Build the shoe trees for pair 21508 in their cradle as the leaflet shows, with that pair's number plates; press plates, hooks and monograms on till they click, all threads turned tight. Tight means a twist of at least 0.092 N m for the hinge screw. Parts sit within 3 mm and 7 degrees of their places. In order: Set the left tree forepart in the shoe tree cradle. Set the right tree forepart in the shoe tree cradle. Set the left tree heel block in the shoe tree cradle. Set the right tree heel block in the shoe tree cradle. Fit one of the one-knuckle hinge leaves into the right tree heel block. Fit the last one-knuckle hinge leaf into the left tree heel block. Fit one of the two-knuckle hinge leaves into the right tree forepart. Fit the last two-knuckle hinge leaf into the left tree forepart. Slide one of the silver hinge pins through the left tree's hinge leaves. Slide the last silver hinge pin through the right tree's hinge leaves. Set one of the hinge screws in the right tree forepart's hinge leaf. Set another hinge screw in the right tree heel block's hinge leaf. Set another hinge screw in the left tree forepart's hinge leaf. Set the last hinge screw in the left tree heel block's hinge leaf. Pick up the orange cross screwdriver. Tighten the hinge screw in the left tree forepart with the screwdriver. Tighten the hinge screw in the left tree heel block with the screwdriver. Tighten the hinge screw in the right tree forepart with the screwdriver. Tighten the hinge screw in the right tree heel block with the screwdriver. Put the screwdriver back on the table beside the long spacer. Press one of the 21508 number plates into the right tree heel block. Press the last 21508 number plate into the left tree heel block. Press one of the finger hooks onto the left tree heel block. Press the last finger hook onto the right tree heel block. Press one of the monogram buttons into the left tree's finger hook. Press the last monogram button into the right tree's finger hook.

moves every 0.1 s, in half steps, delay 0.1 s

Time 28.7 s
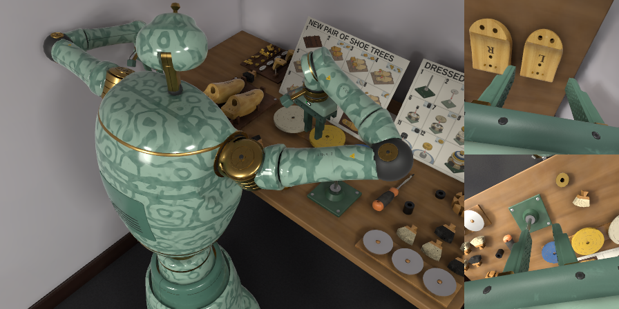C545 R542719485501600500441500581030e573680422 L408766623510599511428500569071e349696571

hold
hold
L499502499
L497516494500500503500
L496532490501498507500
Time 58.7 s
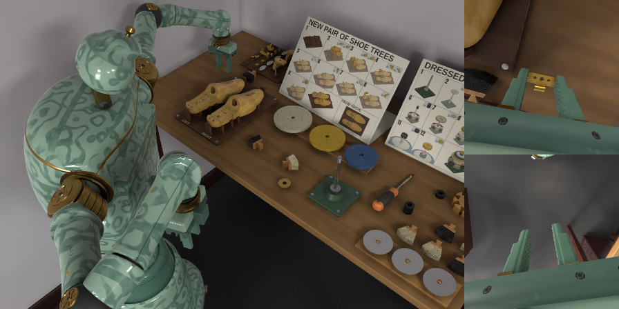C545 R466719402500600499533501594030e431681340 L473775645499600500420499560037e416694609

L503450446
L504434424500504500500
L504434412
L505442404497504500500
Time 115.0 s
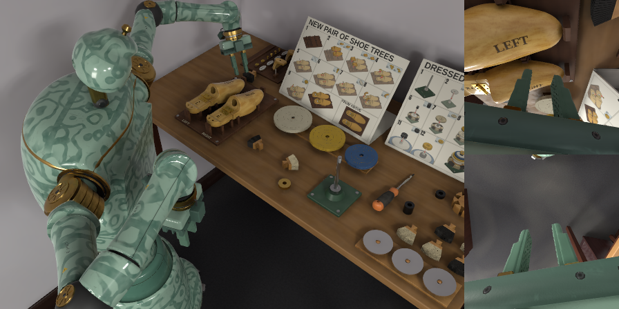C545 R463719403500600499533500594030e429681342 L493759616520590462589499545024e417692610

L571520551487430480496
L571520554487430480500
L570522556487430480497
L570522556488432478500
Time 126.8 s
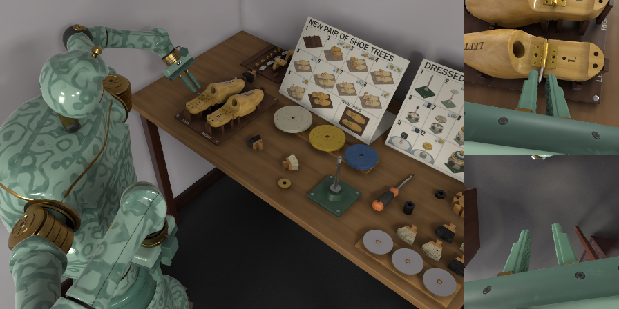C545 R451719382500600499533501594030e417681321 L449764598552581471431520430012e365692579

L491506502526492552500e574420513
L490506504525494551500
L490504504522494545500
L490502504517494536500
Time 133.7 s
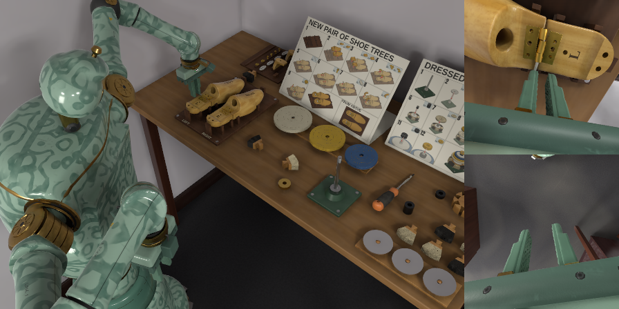C545 R451719382500600499533500594030e417681321 L448768597500600500432500427013e391671583

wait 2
L503500494
L505500493
L506500492
L508500490
L510500488
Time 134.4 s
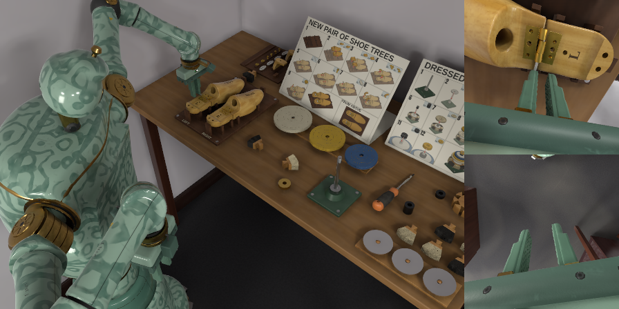C545 R451719382500600499533501595030e417680321 L448768597500600500432500427013e391671583

L500500497500500500500
L499500499499500499500
hold
hold
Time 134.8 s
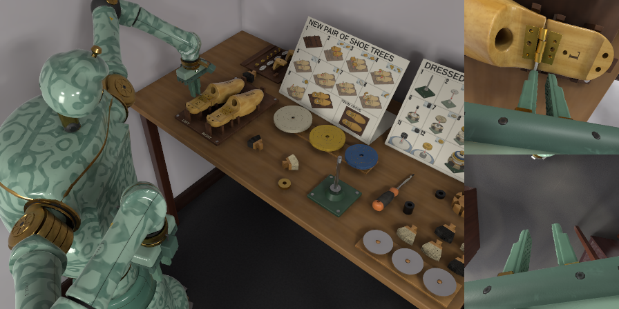C545 R451719382500600499533501594030e417681321 L448768597499600501432500427013e392670583

hold
hold
L500490497499502499504
L502480496499502499506
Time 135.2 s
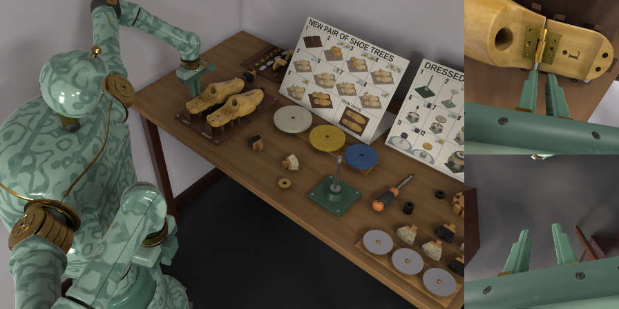C545 R451719382500600499533501594030e417681320 L448768597500600501432500427013e391671583

L513480491499500499500
L528488483
L544496474497498500500
L558502466
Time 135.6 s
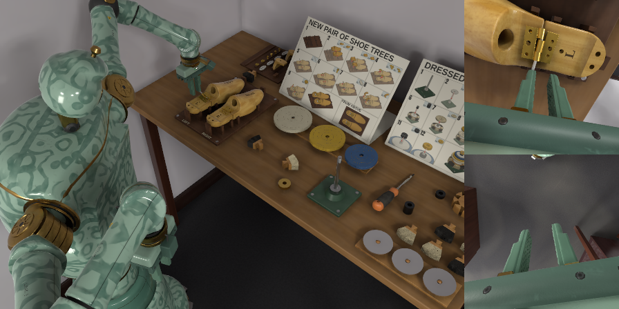C545 R451719382501600499533500595030e417680321 L448764596499600501432500426018e391669582

L564510463
L539512478
L513504491497500497500
hold
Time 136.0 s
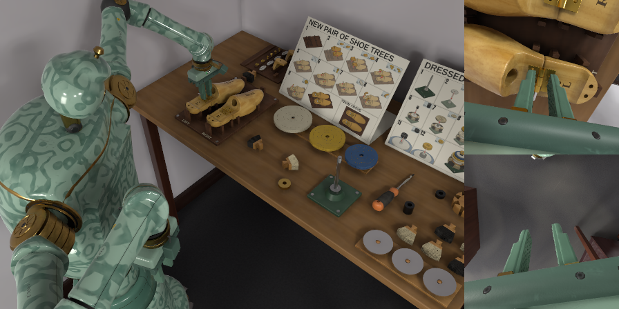C545 R452719382500600499533501594030e417681320 L459766590499600500432499426019e398672584

hold
hold
hold
L497500500
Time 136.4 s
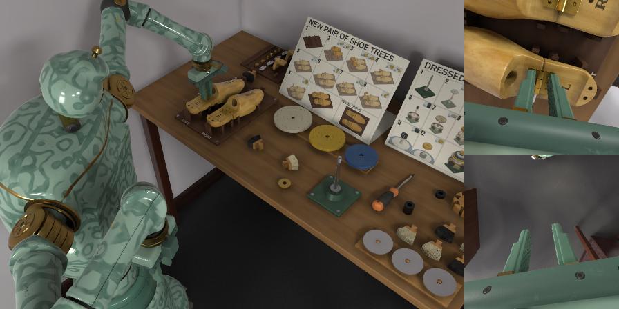C545 R451719382500600499533501594030e417680320 L459766590500600499432499426019e398673584

L499502499
L500504500
L500504500
L500504500
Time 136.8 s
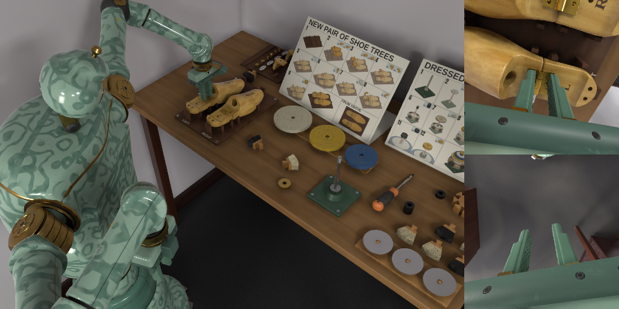C545 R451719382500600499533500594030e417680321 L459766590500600499433499426019e398673584

L500504500
L500504500
L500504500
L500500500
hold
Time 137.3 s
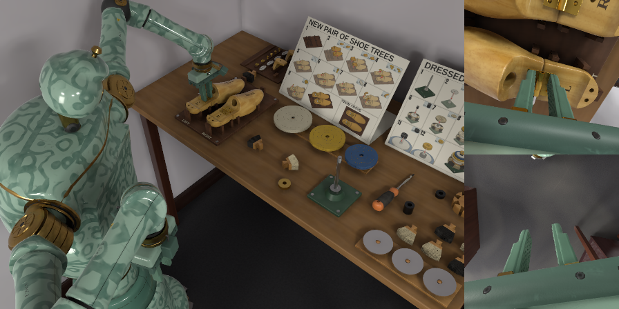C545 R451719382500600499533500594030e417680321 L459767590500600499433499426018e399673585

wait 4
L497492500
L497486500
L491484505
L481486512500500500495
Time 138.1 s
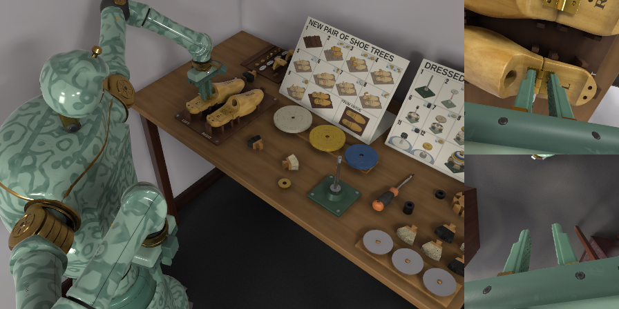C545 R451719382500600499533500594030e417681321 L458765590500600499432499426019e398672584

L458492528501496501500
L441498540503496500500
L444504537503496500500
L458506528
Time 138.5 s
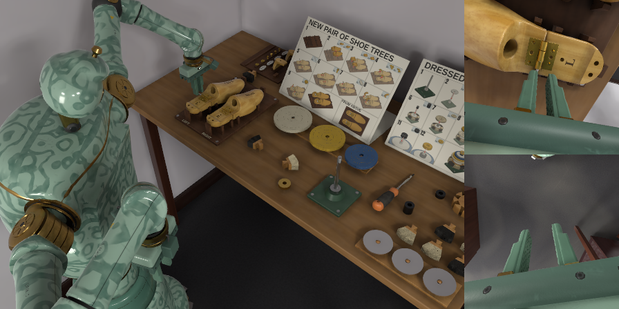C545 R451719382500600499533500595030e417681321 L449764596500600500434500425014e393669582

L478504515500498500500
L493500504
hold
hold
L499500501
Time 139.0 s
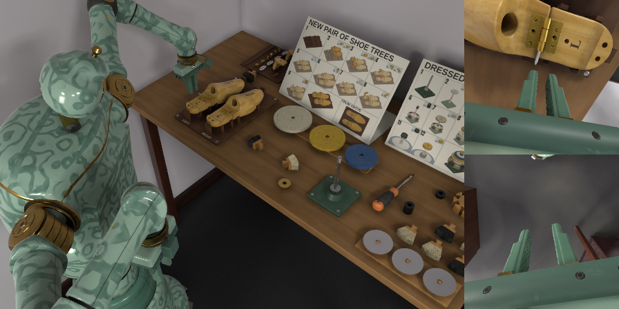C545 R451719382500600499533500594030e417681321 L445765599500600500435500424014e390668581

L500504500500502500500
L501508501500504503500
L501512501500506503500
L503510500500506500500
L503506500
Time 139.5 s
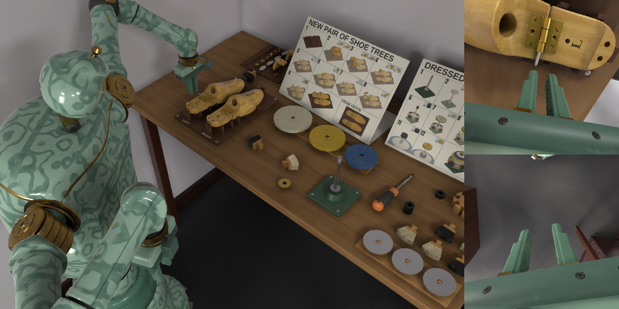C545 R451719382500600499533500594030e417681321 L445767599499600500433499426014e391669582

L501504499e497508503
L503502494
L506500492
L507500493
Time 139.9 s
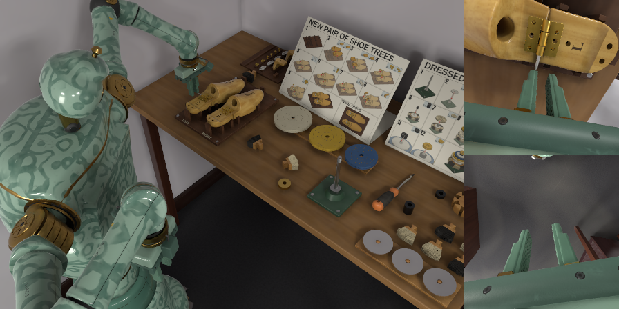C545 R451719382500600499533500594030e417681321 L446768599499600500432499427014e391670582

L506500495
L504500496
L504498496
L504498496
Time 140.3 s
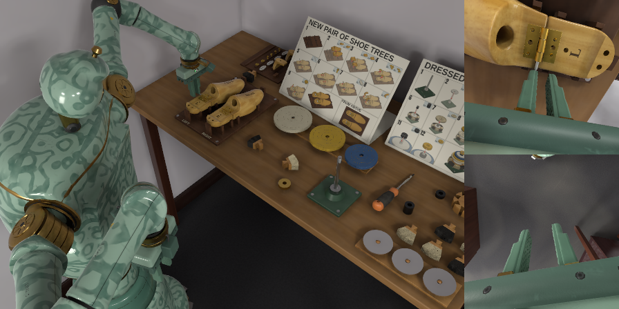C545 R451719382500600499533500594030e417681321 L447768598499600500432499427014e392670583

L505500493
L505500493
L504500496
L504500496
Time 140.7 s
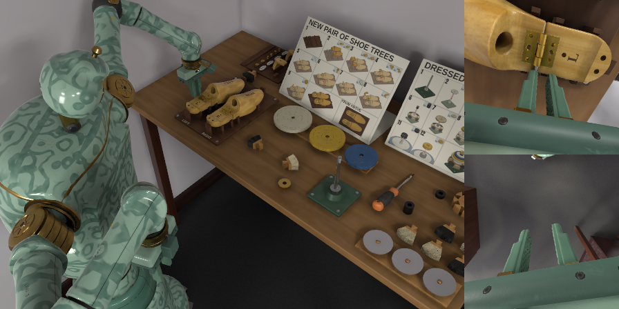C545 R451719382500600499533500594030e417681321 L449768596499600500432499427014e393670583

L504498496
hold
hold
hold
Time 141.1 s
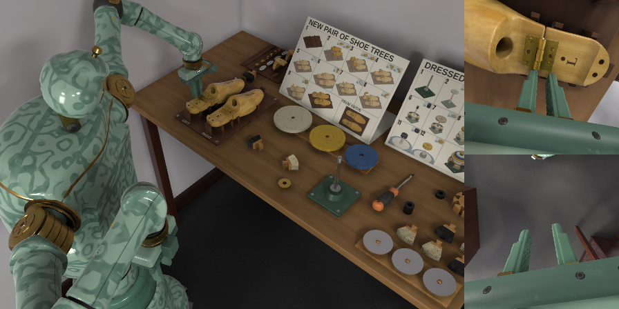C545 R451719382500600499533500594030e417681321 L449768596499600500432499427014e393670583

L497494503
L496484504
L500462506
L505440506
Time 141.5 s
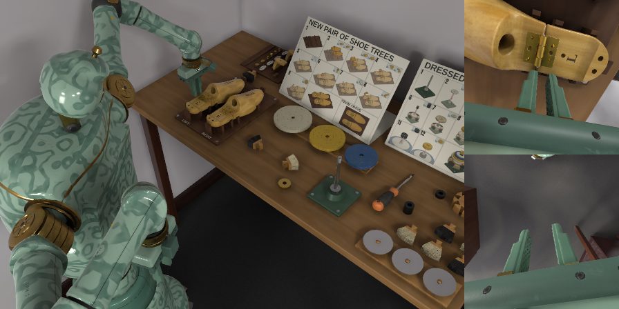C545 R451719382500600499533501594030e417681321 L449765596499600500432499427014e392669582

L508422509e485476487
L509416510e485476487
L509422510e491478487
L507438507
